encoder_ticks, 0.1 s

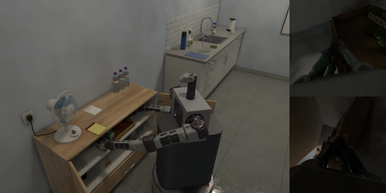R joints -16 24 33 83 117 -59 -8, 509 -550 611, 89 44 -10, -7 -8 -99, 13. L joints 69 -6 -110 35 -14 1 106, 784 -181 594, 62 -63 -47, -71 -70 1, 11. Torso joints 150. Camera 596 1274 1940, -15 -85 -51, -99 17 0
1868,2325,2427,2987,3379,1374,1959,13,2831,1981,795,2444,1886,2063,3255,11,150

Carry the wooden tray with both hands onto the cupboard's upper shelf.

1871,2321,2425,2979,3374,1378,1948,0,2812,1973,823,2418,1871,2079,3230,0,151
